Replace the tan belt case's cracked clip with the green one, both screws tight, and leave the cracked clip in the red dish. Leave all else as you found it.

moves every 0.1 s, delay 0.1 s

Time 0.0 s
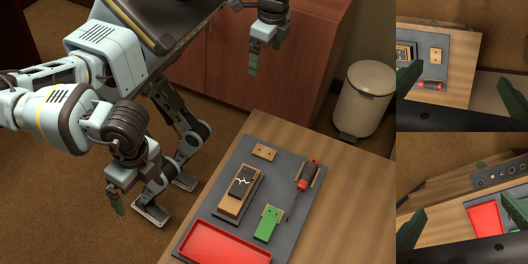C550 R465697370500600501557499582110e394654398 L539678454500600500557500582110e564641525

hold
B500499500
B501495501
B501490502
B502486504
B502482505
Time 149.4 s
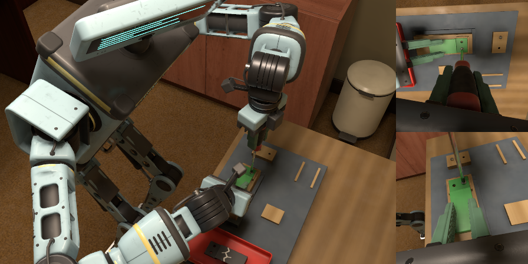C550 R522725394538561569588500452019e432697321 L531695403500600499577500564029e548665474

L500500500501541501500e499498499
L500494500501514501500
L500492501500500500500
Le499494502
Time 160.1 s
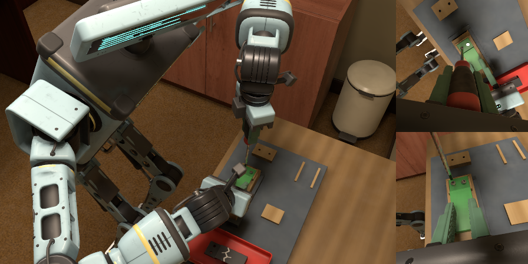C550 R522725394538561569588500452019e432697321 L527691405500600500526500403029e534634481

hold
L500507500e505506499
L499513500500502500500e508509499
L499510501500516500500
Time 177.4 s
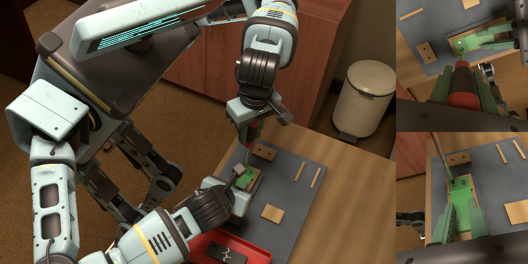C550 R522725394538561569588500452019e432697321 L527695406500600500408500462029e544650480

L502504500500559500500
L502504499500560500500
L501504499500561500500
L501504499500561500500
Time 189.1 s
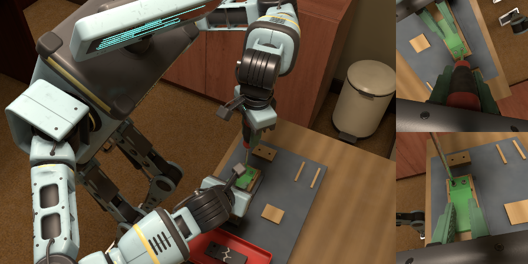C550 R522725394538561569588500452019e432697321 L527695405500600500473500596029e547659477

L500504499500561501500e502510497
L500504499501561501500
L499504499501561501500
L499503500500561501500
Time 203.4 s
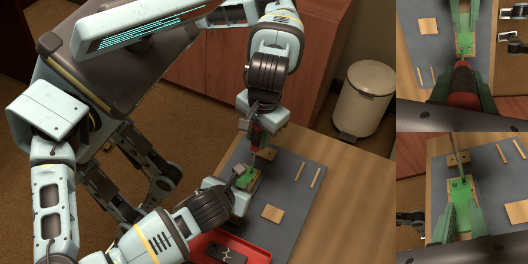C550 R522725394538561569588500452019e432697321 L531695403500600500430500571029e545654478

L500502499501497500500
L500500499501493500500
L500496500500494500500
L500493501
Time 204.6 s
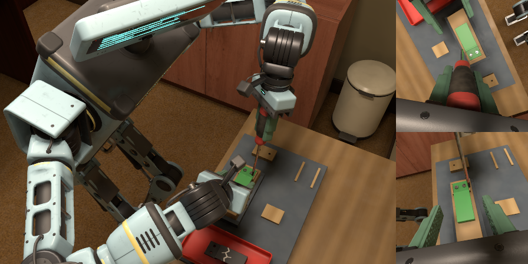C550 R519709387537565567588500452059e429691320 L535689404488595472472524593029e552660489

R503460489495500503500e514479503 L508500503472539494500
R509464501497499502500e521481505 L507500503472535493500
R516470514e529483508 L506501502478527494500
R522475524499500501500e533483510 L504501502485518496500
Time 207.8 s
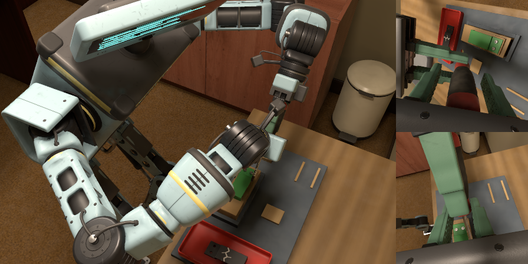C550 R537694405534571562588500452026e457678329 L539689406469575442536566566060e560681507

L509480516
R502502500498500501500 L510475520
R507508499494500503500 L511473523
R515516498488500507500 L510476528
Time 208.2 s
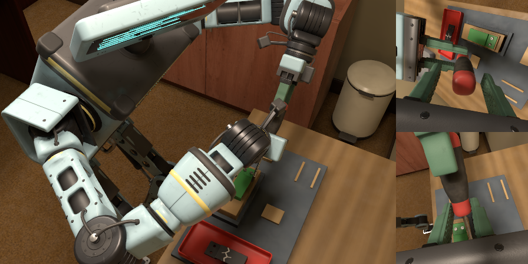C550 R537695405533573560588500452026e457678330 L543680413469575442536566566060e560678511

R523525497482500511500e532481525 L507482534
R528532496477500513500 L504489540
R531534495474500514500 L501496546
R530535495474500514500 L499500548
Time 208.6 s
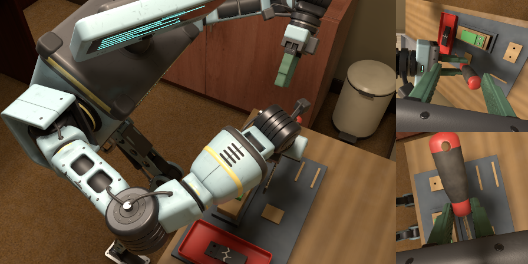C550 R547707403519591536588501453026e470671340 L545673429469575442536566566060e559676522

R529534494475500513500 L498500547
R525534493479501510500 L498500539e491502535
R519532494486501507500 L499500527
R513531494492500504500 L499500515
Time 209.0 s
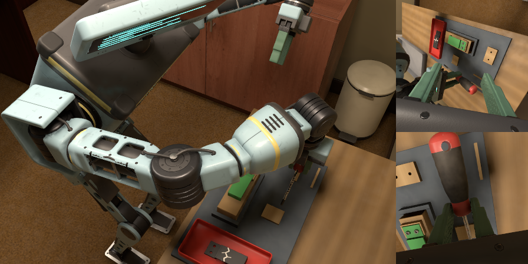C550 R559721401502600504588500452026e487669362 L545673448469575441536566566060e555678539

R509529495
R506525497 L500500501
R504520498 L500500500
R502514499
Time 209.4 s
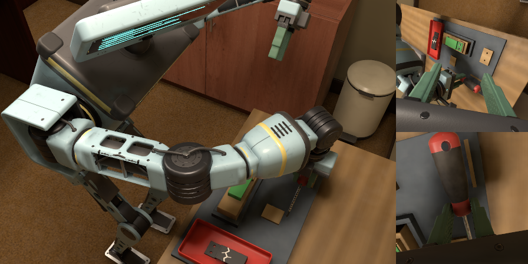C550 R563733399500600500588500452026e492675368 L544673450469575442536566566060e554679543

R500509500
R500504500
hold
hold
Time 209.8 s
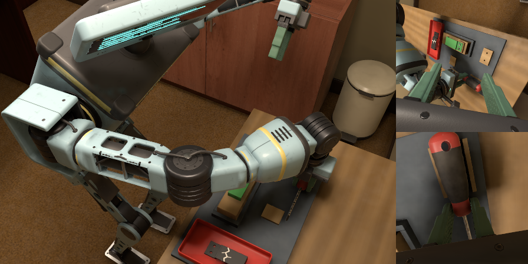C550 R563736399500600500588500452026e492678368 L544673450469575442536566566060e554679543

hold
R500501500
R500502500
R500503500500501500500
R500504501
R500504501
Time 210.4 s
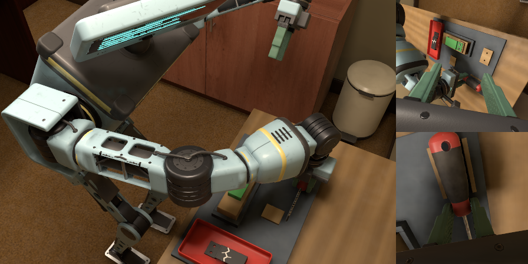C550 R563737399500600500588500452026e492678368 L544673450469575442536566566060e554679543

R500503500
hold
hold
R500503500500500500524
hold
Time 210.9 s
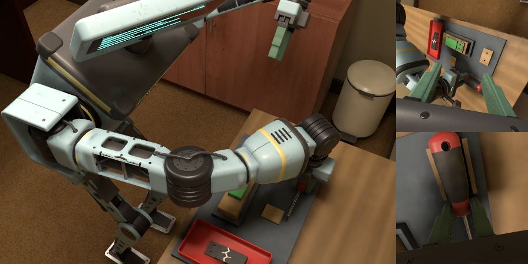C550 R563738399500600500587500452026e492679368 L544673450469575442536566566060e554679543

hold
hold
R500498500
R500495500
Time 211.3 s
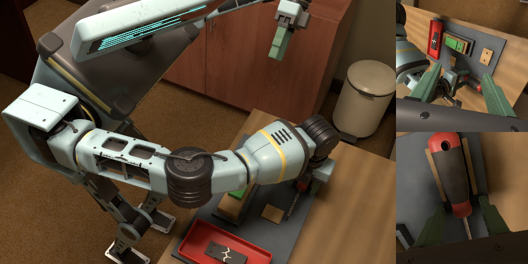C550 R563739399500600500587500452050e492679368 L544673450469575442536566566060e554679543

R500490500
R500482500
R499475499
R495471498
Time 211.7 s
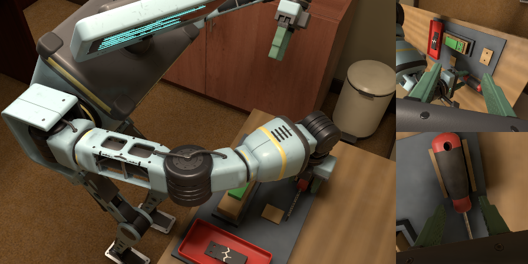C550 R563734399500600500587500452050e492677368 L544673450469575442536566566060e554679543

R489469495
R481469491
R473470488e481478475
R469469485
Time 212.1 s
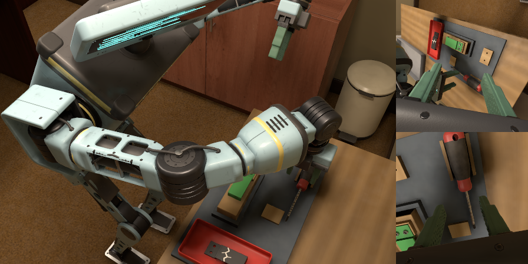C550 R558721397500600500587499452050e488670363 L544673450469575442536566566060e554679543

R467469484
R468472486
R471475487
R478481490
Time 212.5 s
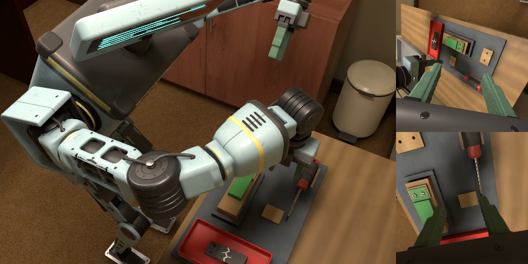C550 R545708390501600500587499451050e478661352 L544673450469575442536566566060e554679543

R486487493
R494494497
hold
hold
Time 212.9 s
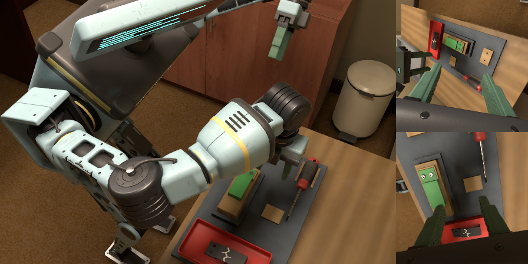C550 R538702387500600500587500451050e473658347 L544673450469575442536566566060e554679543

hold
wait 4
R499500500
hold
hold
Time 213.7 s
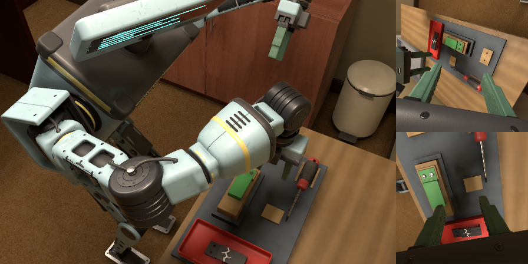C550 R538702387500600500587500451050e473658347 L544673450469575442536566566060e554679543

hold
hold
hold
hold
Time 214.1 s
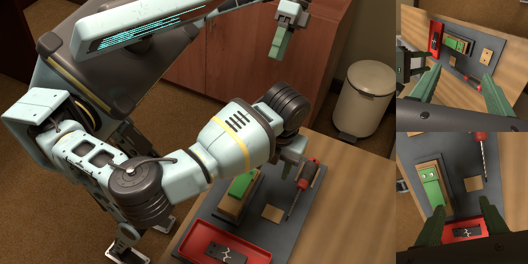C550 R538702387500600500587500451050e473658347 L544673450469575442536566566060e554679543

hold
hold
hold
hold
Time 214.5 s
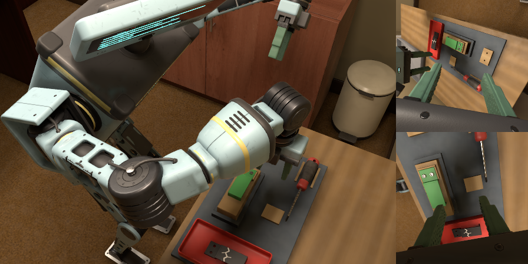C550 R538702387500600500587500451050e473658347 L544673450469575442536566566060e554679543

done
